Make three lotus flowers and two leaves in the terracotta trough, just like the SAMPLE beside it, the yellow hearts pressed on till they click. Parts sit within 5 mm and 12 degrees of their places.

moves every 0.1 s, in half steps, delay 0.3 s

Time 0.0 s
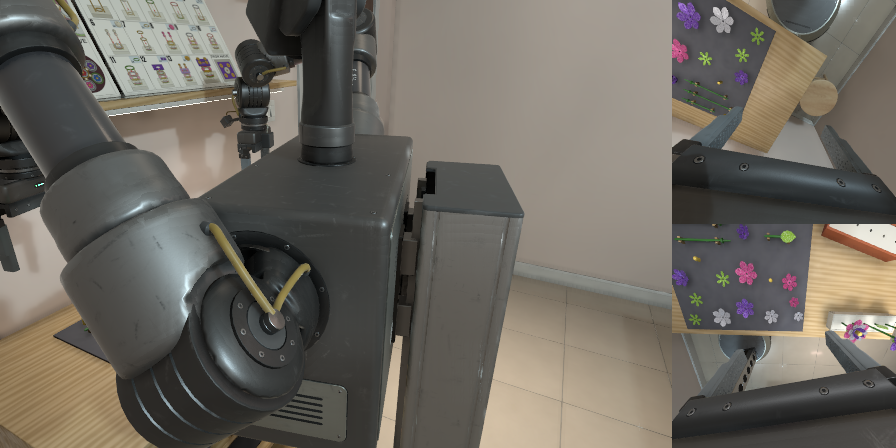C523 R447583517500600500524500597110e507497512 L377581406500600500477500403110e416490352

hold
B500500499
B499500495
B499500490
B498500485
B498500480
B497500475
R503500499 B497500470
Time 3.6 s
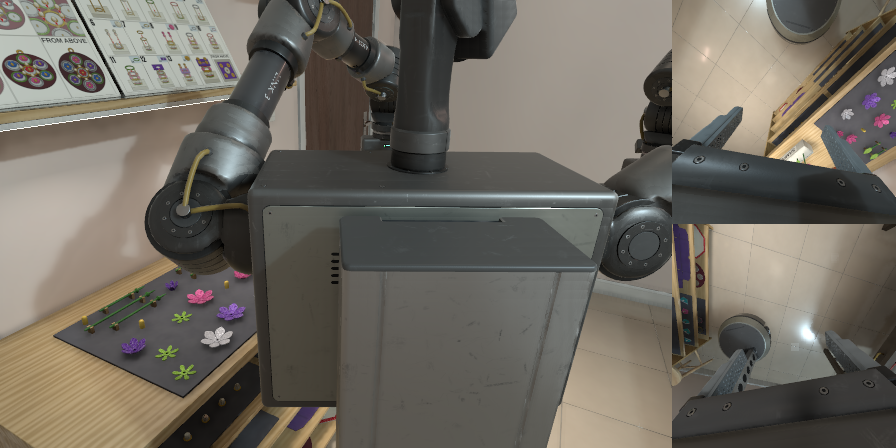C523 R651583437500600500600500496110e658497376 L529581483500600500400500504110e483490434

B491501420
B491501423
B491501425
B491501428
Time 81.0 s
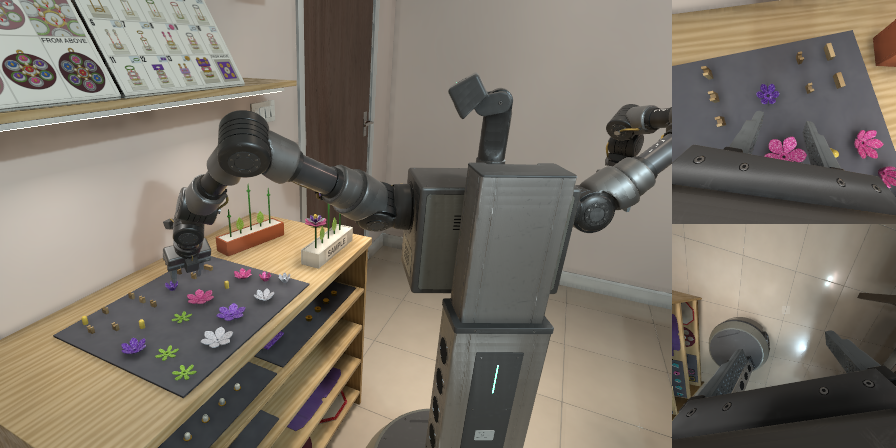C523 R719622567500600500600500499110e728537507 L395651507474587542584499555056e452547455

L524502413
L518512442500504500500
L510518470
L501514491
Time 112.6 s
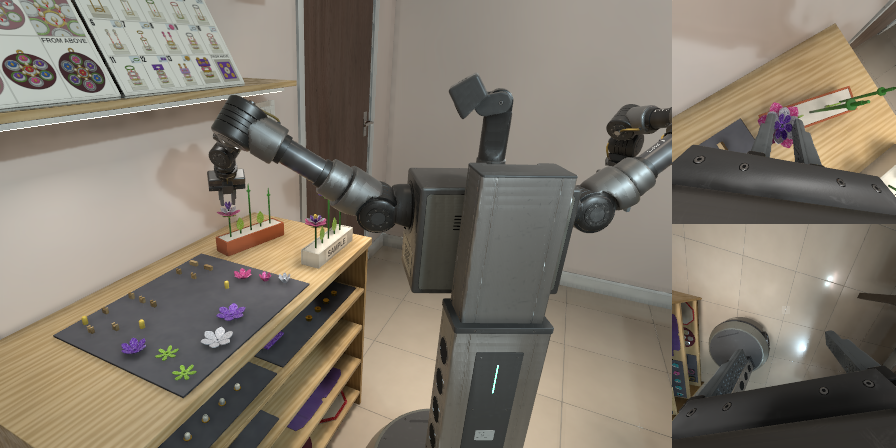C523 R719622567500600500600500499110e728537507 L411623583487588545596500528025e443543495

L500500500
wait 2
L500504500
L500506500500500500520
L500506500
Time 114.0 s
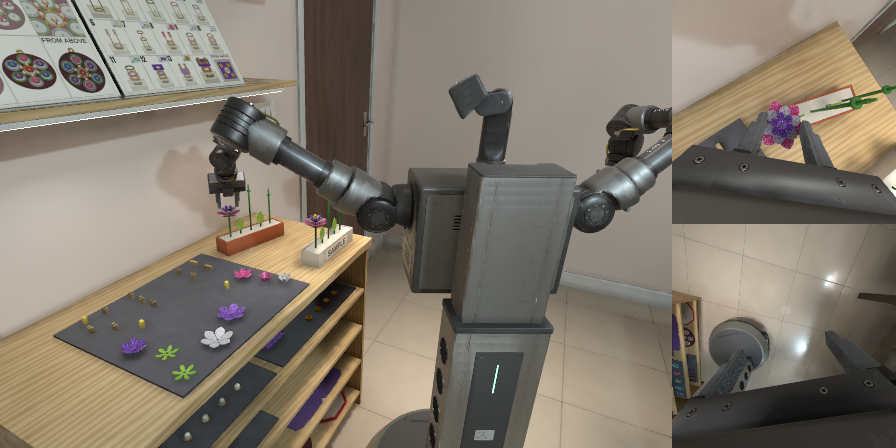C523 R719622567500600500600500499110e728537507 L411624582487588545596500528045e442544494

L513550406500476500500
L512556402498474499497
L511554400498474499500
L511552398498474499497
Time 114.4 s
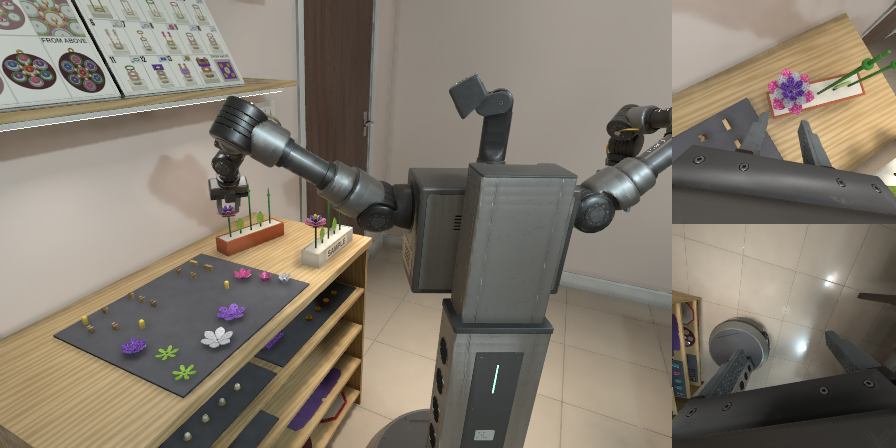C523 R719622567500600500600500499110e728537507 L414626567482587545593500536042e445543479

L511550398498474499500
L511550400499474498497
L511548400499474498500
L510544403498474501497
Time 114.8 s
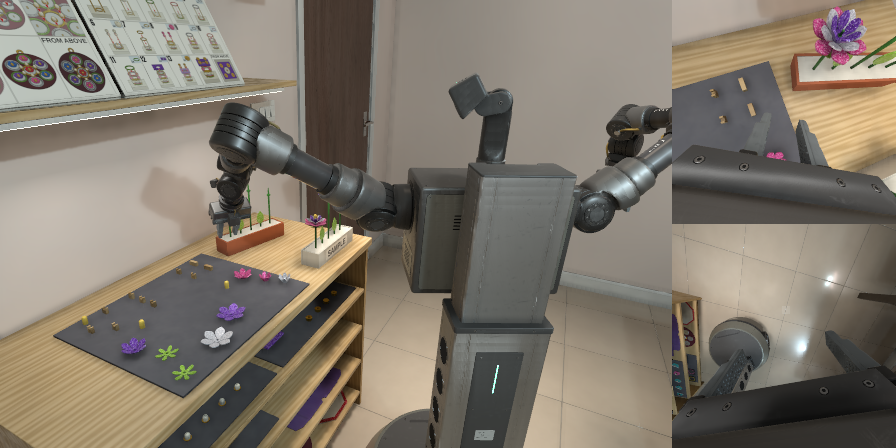C523 R719622567500600500600500499110e728537507 L416637546475588540585500552036e448544466

L508540412498478501500
L505536442500484500500
L501532470
L501522491
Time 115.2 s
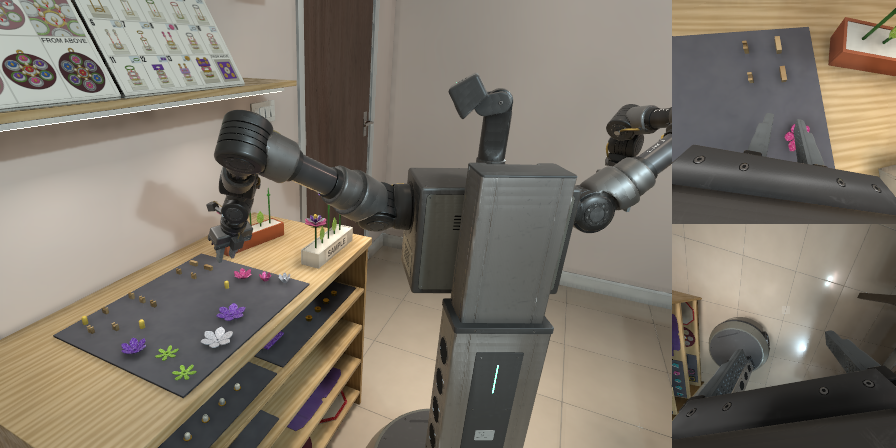C523 R719622567500600500600500499110e728537507 L418648524468588534573500569030e453547452

hold
hold
hold
L500500500
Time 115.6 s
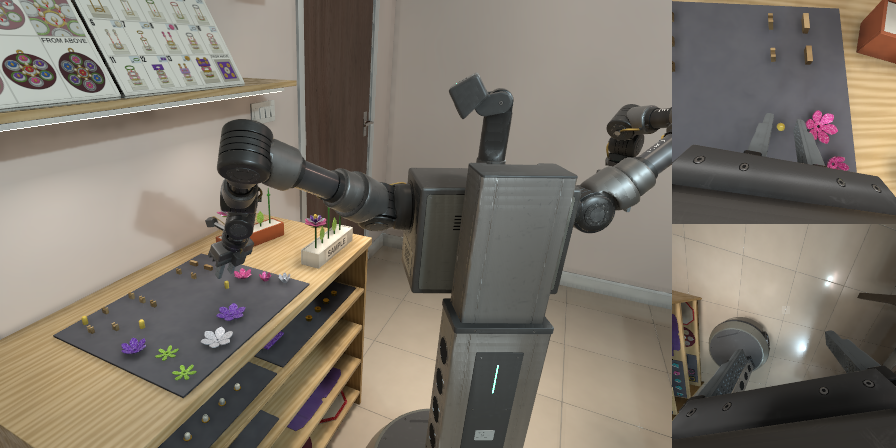C523 R719622567500600500600500499110e728537507 L419654518466588533569500572030e453550450

L498502501
L500514500
L502524499
L502528499
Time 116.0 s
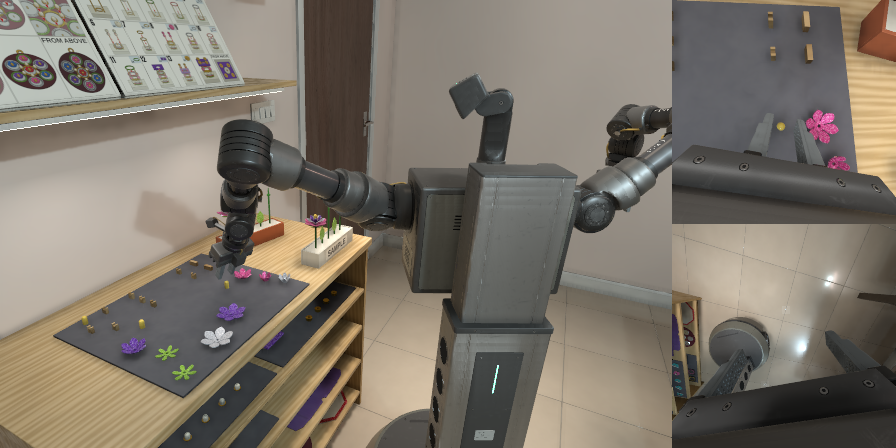C523 R719622567500600500600500499110e728537507 L419654518466588533569500572030e453550450

L500524500
L500514500
L500506500
hold
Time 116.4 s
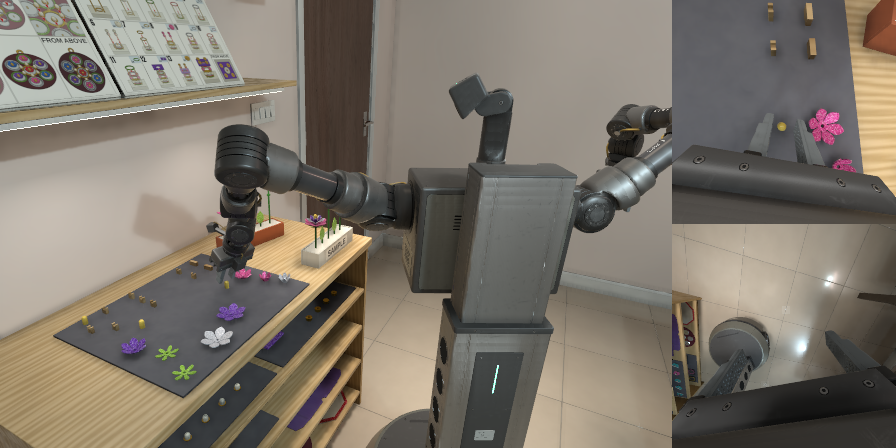C523 R719622567500600500600500499110e728537507 L419658518466588533569500572030e451553451

L500500500500500500470
hold
hold
hold
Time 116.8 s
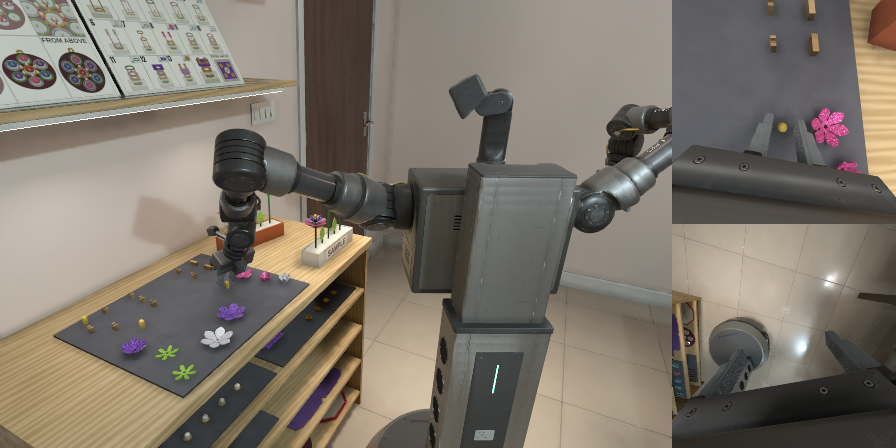C523 R719622567500600500600500499110e728537507 L419660518466588533569500572030e450554451

hold
hold
L500496500
L500480500
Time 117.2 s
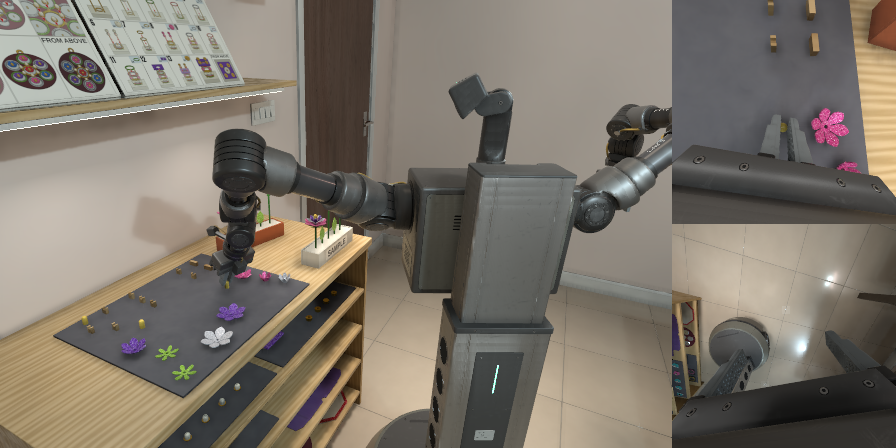C523 R719622567500600500600500499110e728537507 L419660518466588533569500572010e450554451

L499462504
L500444521498498501500
L501434546
L501442573496500499500
L502452589
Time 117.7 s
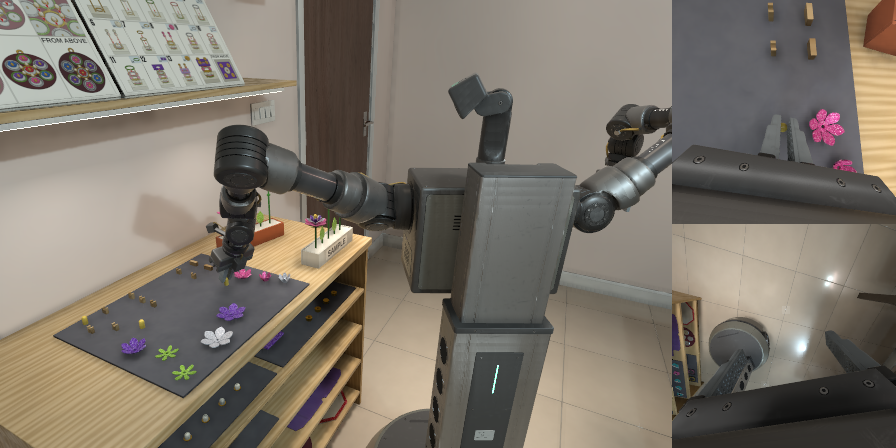C523 R719622567500600500600500499110e728537507 L419656518466588533569500572010e452551451

L502454596
L504446593
L505442591
L507440590502500501500
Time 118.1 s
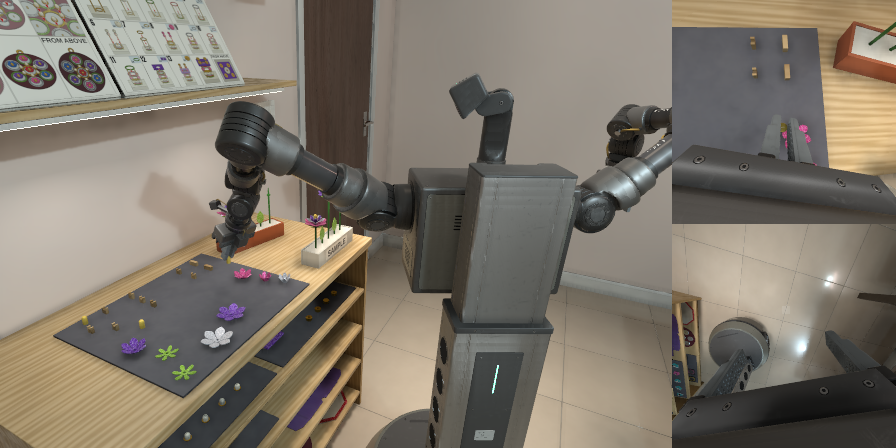C523 R719622567500600500600500498110e728537507 L420644531466589530569502572010e451542463

L507440592504500501500
L505442591
L506444586
L505450576
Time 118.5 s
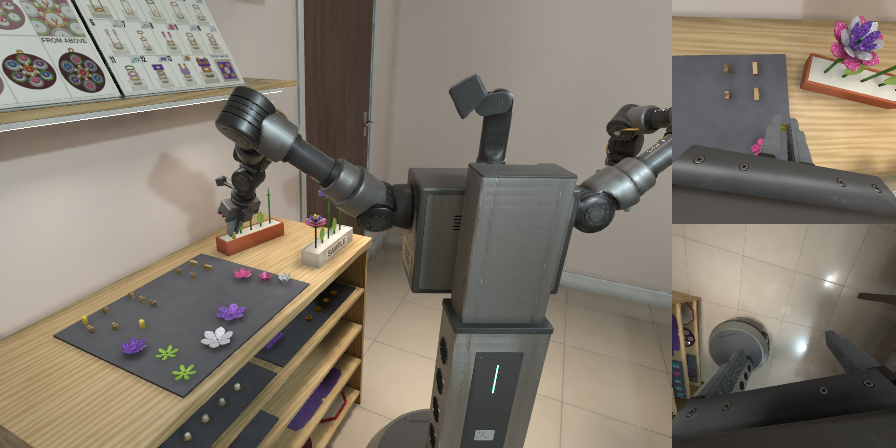C523 R719622567500600500600500499110e728537507 L421633550466589531569502572010e450536477

L499468557
L490488536
L489500518
hold
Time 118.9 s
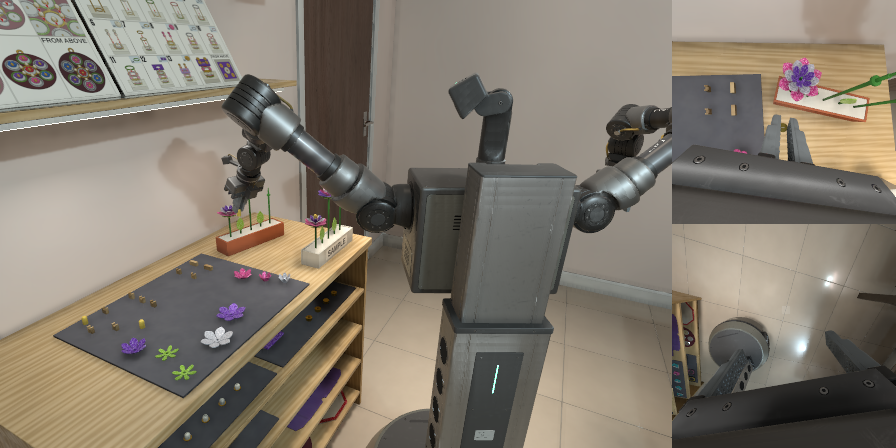C523 R719622567500600500600500499110e728537507 L422621567466589532569501572010e451532490

hold
hold
hold
L485500513e500500513
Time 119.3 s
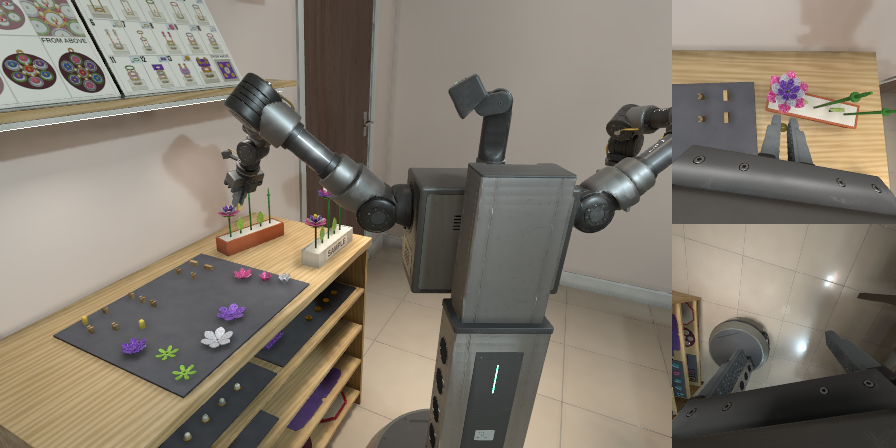C523 R719622567500600500600500499110e728537507 L420620572466588532569500572010e451532494

L467502529e494506529
L456504541e489512539
L455504543e487516540
L462506535e489514533
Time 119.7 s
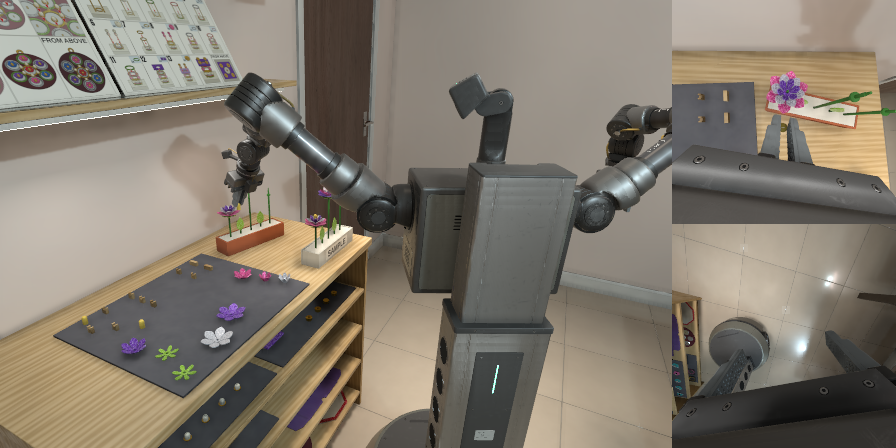C523 R719622567500600500600500499110e728537507 L420620573466588532569500572010e451532495

L475506522e492512523
L486508510e495508512
L495510504
L498512501
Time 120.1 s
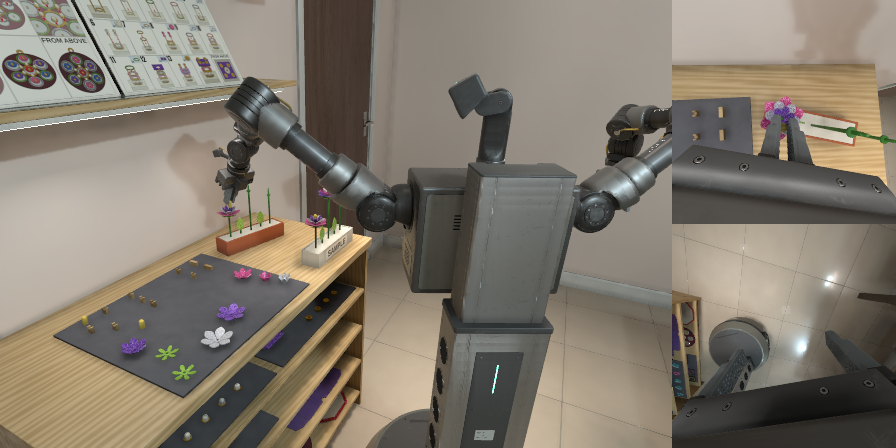C523 R719622567500600500600500499110e728537507 L411621581466589532569500572010e449535503

L500512500
hold
hold
hold
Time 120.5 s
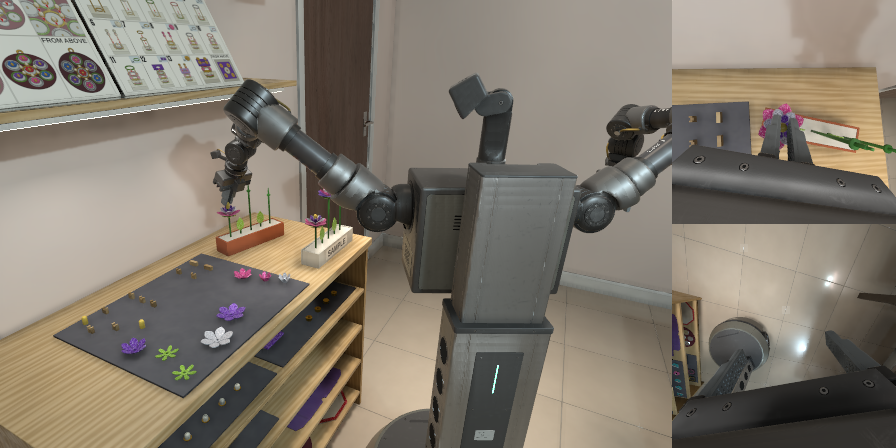C523 R719622567500600500600500499110e728537507 L409623583466588532569500572010e448536505

hold
L500494500
L500486500
L503480497
L512484490
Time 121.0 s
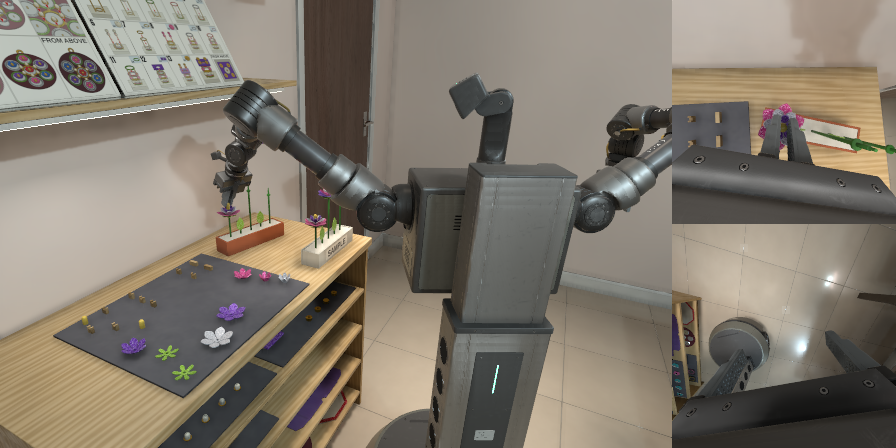C523 R719622567500600500600500499110e728537507 L409623583466588532569500572010e448537505

L529490472
L543494457
L549496454
L544500459
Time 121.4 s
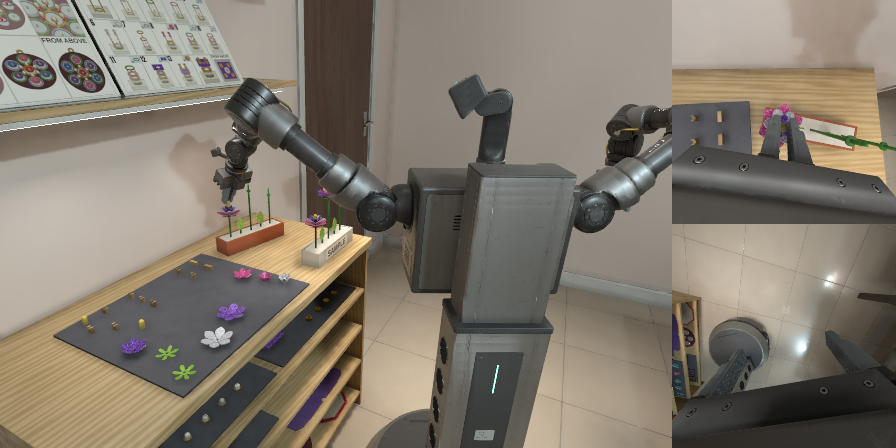C523 R719622567500600500600500499110e728537507 L410621582466588532569500572010e449535504

L528500475
L510502491499500498500
hold
hold
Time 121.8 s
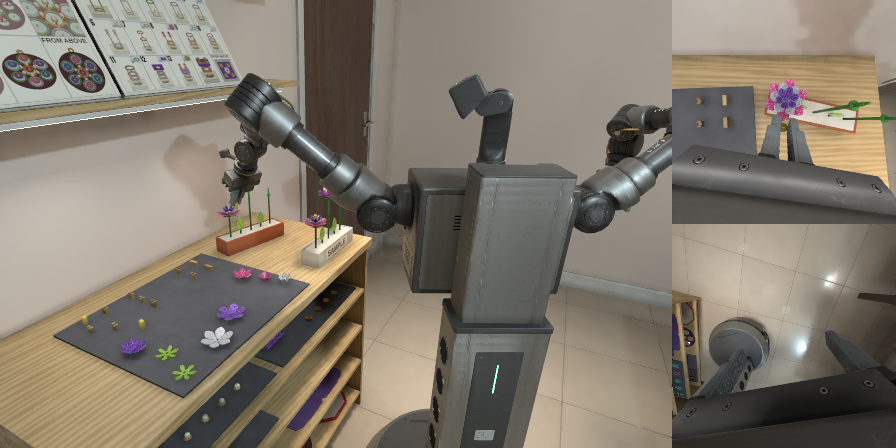C523 R719622567500600500600500499110e728537507 L419620573466588532569500572010e451532495

hold
L486498515
L470500530
L458504540
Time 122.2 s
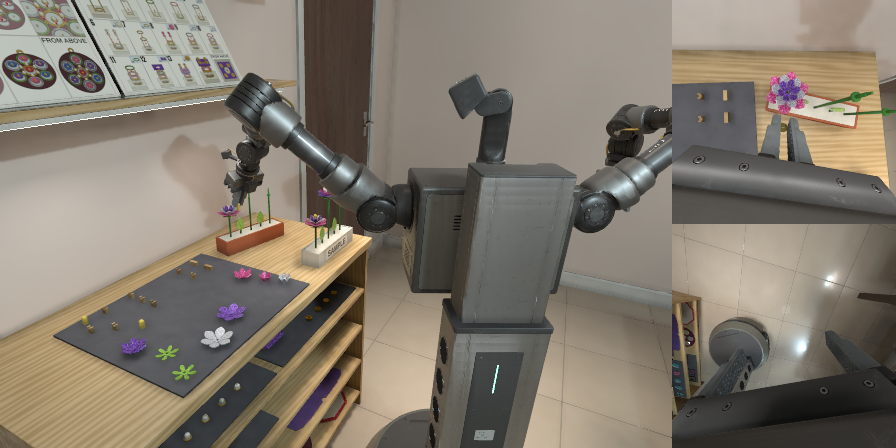C523 R719622567500600500600500499110e728537507 L420620572466588532569500572010e451532494

L454506541
L462506533
L475506522
L489506512
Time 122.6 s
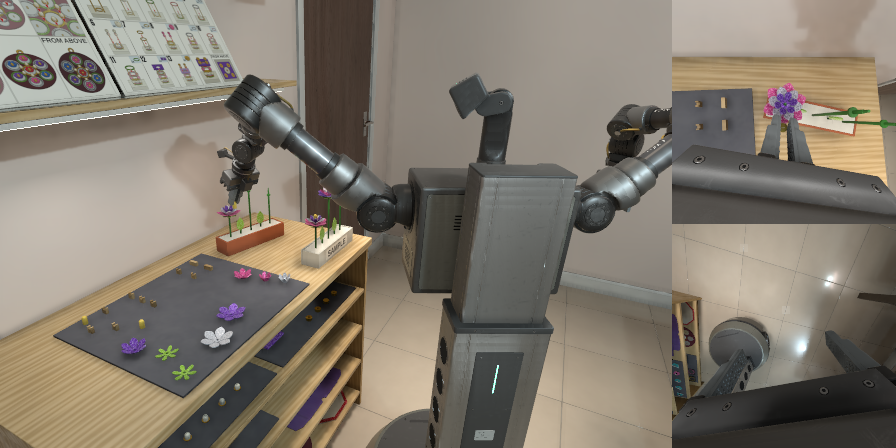C523 R719622567500600500600500499110e728537507 L415620577466589532569500572010e450533499

L495508506
L499510502
L500512500
L500508500
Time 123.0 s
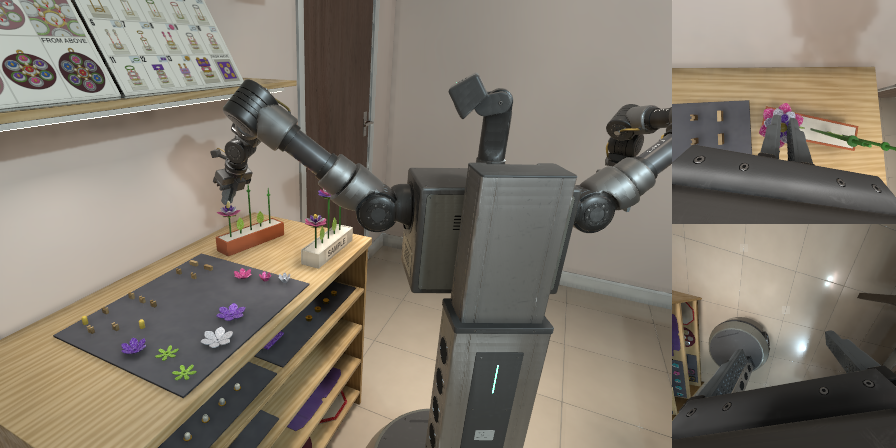C523 R719622567500600500600500499110e728537507 L410622582466589532569500572010e448536504

hold
hold
hold
L500494500
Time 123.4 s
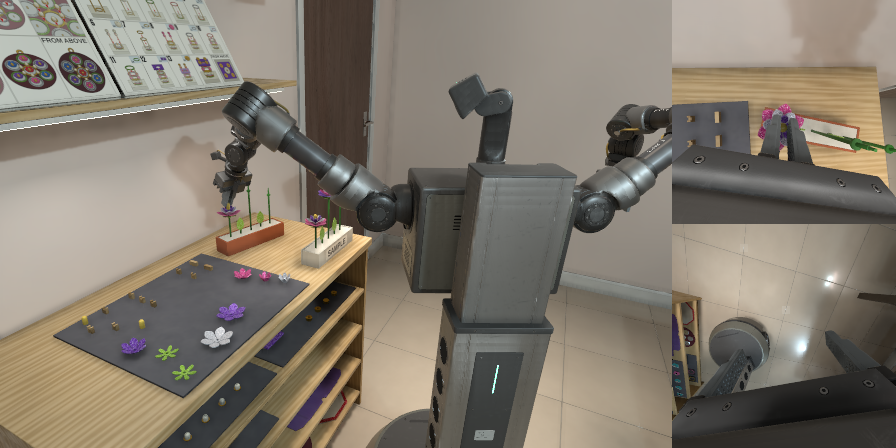C523 R719622567500600500600500499110e728537507 L410623583466588532569500572010e447537505

L499486498
L503480495
L511482488
L530490474
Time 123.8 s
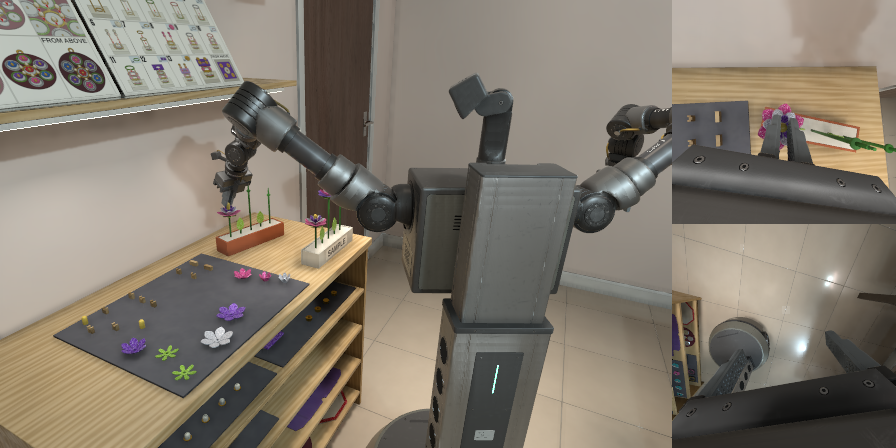C523 R719622567500600500600500499110e728537507 L410623582466588532569500572010e447537505

L546496459
L550498453
L543498457e515482462
L526500475
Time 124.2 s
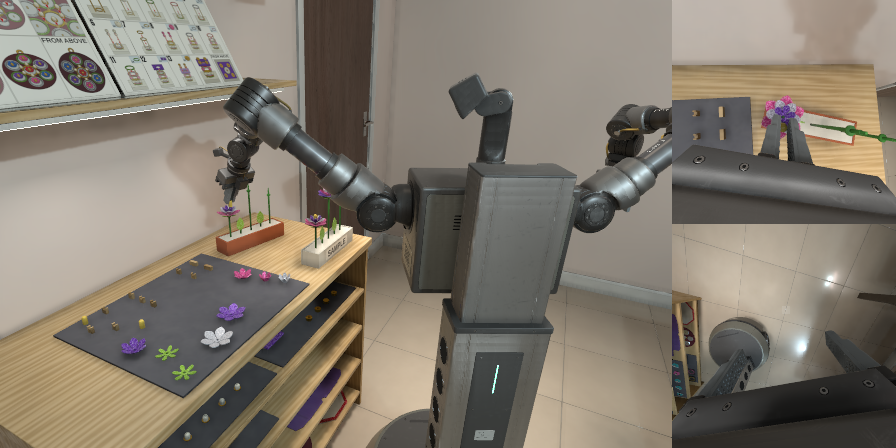C523 R719622567500600500600500499110e728537507 L415620578466588532569500572010e449534499

L510500491
L502502499
hold
hold
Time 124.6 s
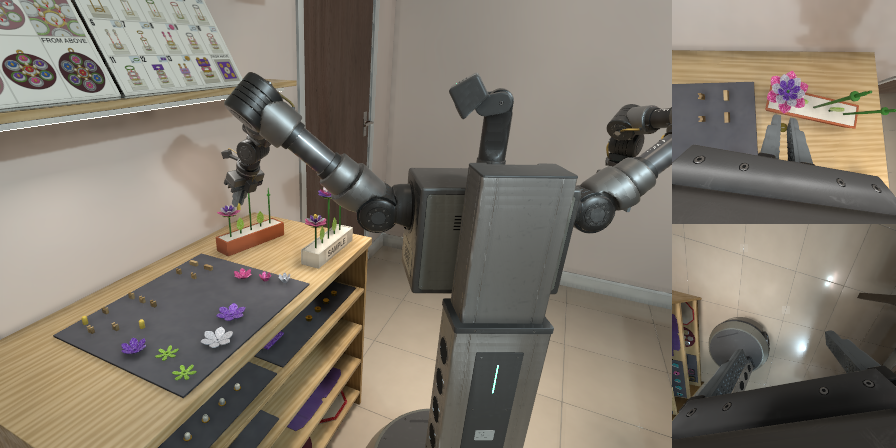C523 R719622567500600500600500499110e728537507 L421620572466588532569500572010e451532494

L484500515
L468502531
L455504543
L451504544
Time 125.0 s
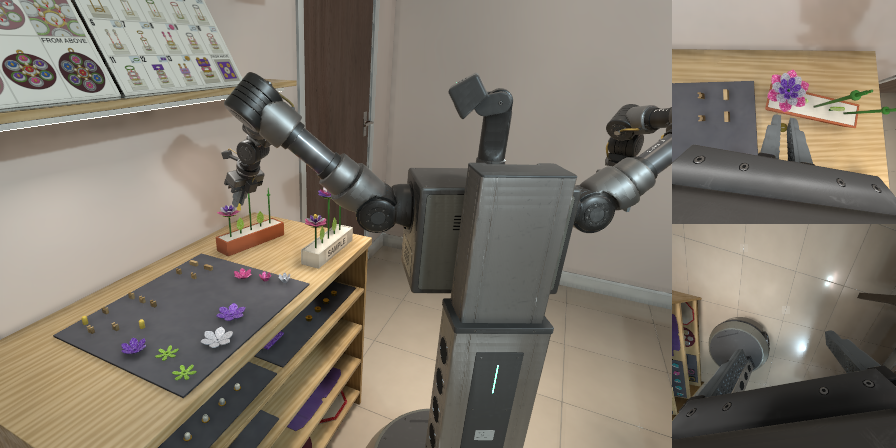C523 R719622567500600500600500499110e728537507 L421620572466588532569500572010e451531494

L461506535
L474506525
L487508512
L495510506
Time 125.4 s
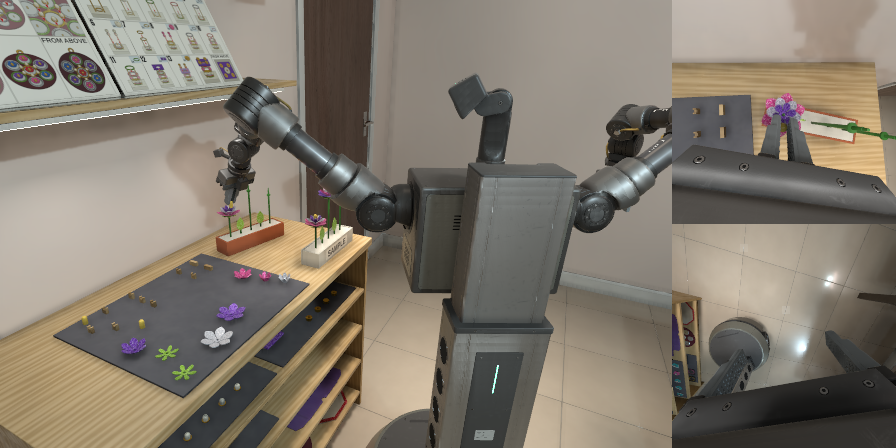C523 R719622567500600500600500499110e728537507 L412621580467589532569500572010e449534501

L499510502
L500510500
L500506500
hold
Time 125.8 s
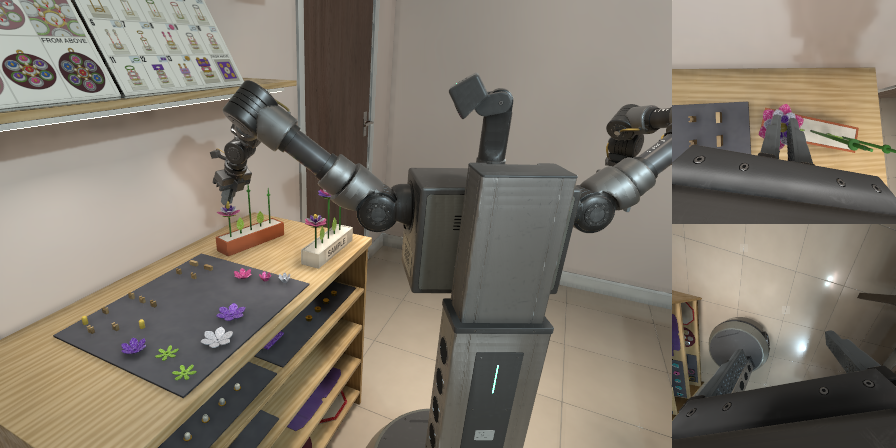C523 R719622567500600500600500499110e728537507 L409623583466588532569500572010e448537505

hold
hold
L500494500
L499486498
L503480497
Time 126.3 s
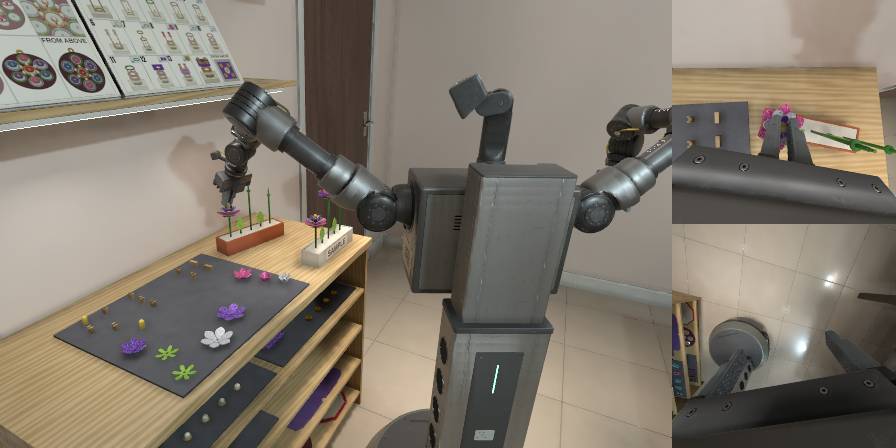C523 R719622567500600500600500499110e728537507 L409623583466588532569500572010e447537505

L511484488
L530490474
L544496459
L550498453
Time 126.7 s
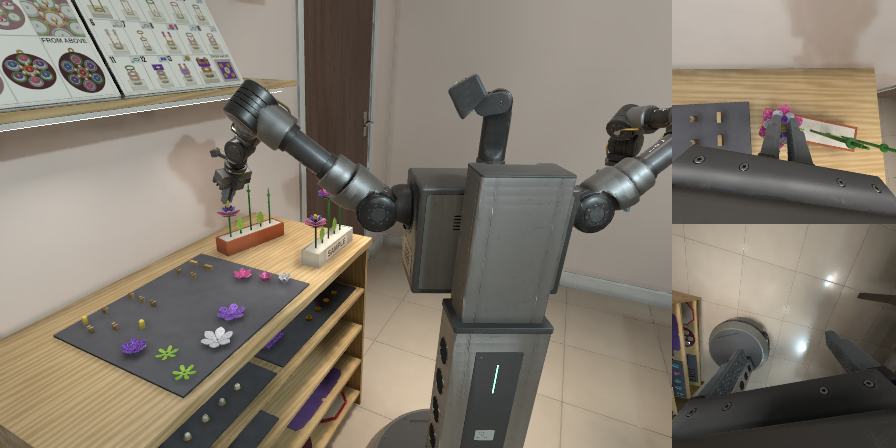C523 R719622567500600500600500499110e728537507 L410621582466588532569500572010e448536504

L545498457
L528500475
hold
L500502500
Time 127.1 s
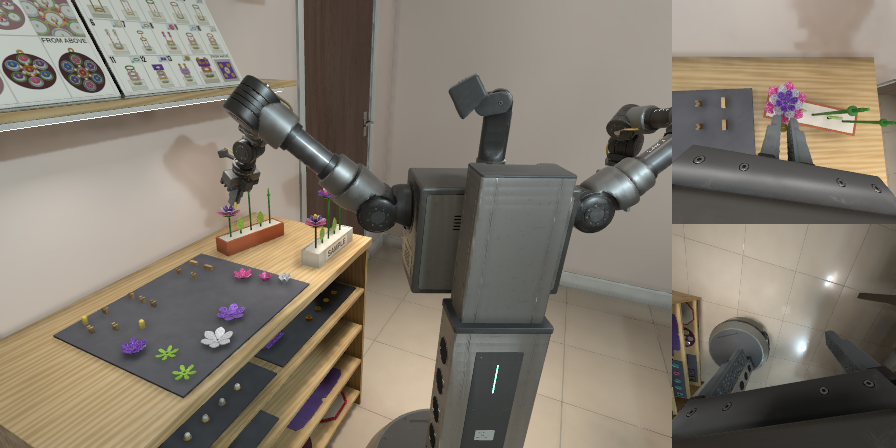C523 R719622567500600500600500499110e728537507 L419620573466588533569500572010e450533495

hold
hold
L485498513
L470500530
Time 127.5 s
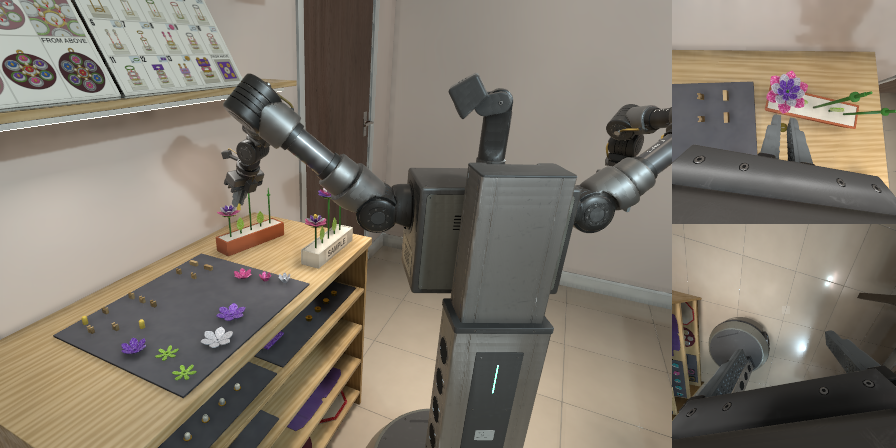C523 R719622567500600500600500499110e728537507 L420620572466588532569500572010e451532494

L458504540
L455506543
L464506532
L475506522
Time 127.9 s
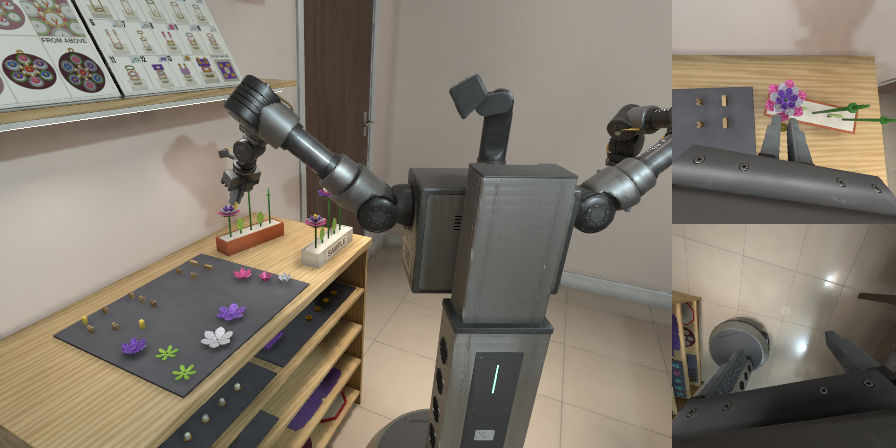C523 R719622567500600500600500499110e728537507 L417620576466589532569500572010e450533497

L488508510
L495510506
L499510502
L500510500
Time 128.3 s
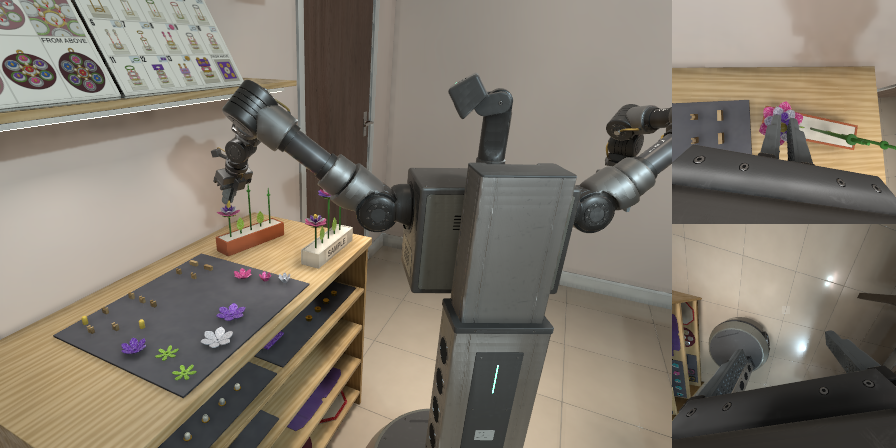C523 R719622567500600500600500499110e728537507 L410622582466589532569500572010e448536503

L500508500
hold
L500500500
hold
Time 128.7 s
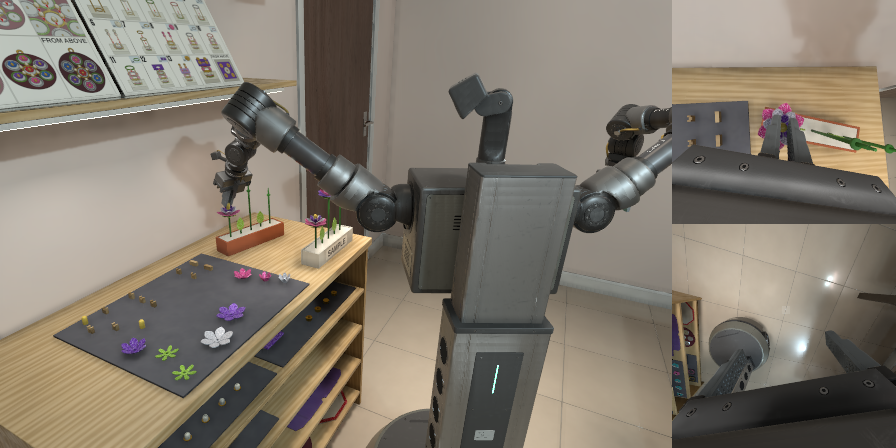C523 R719622567500600500600500499110e728537507 L410624582466588532569500572010e447537504

hold
L500506500
L500512500
L500512500
L498510501
L500512500
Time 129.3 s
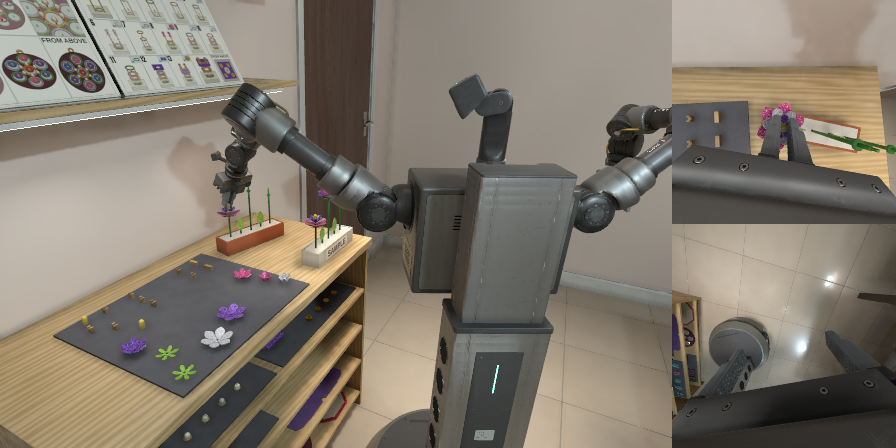C523 R719622567500600500600500499110e728537507 L410625583466588532569500572010e447538505

L498514499
L498516499
L496520499
L496522499
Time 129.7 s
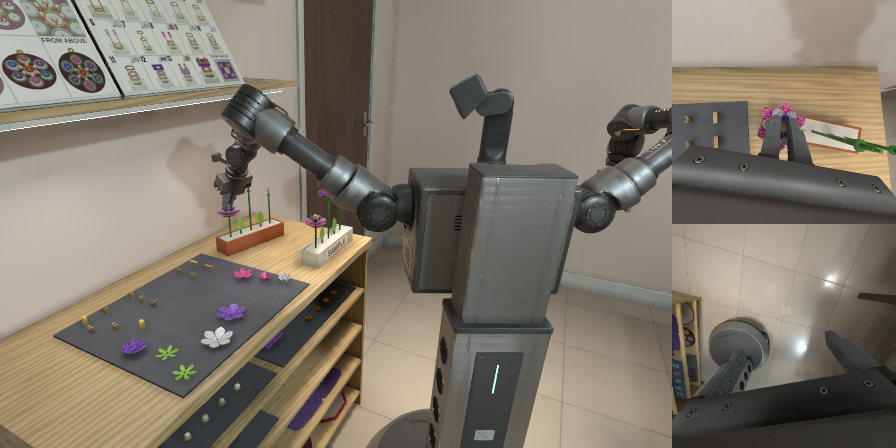C523 R719622567500600500600500499110e728537507 L410625583466588533569500572010e446539505

L498526499
Le498504507
hold
hold
hold
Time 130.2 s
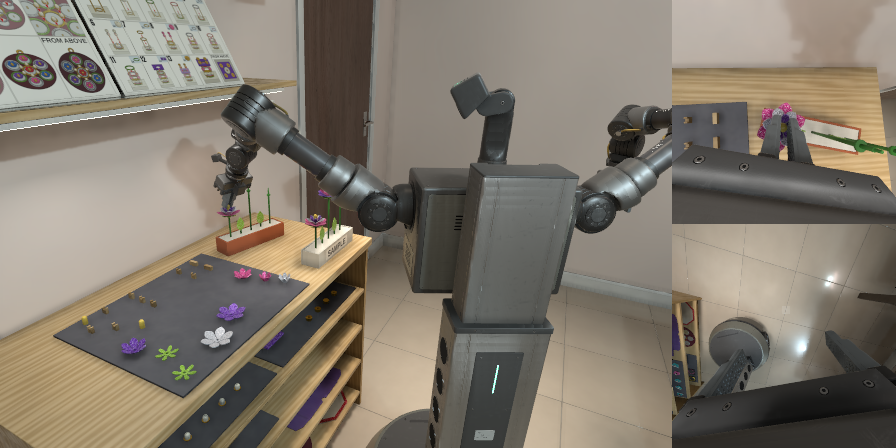C523 R720623567500600500600500499110e728537507 L410625583465588533569500572010e446539505

L498516499
L498510499
L498504499
L499500498
hold
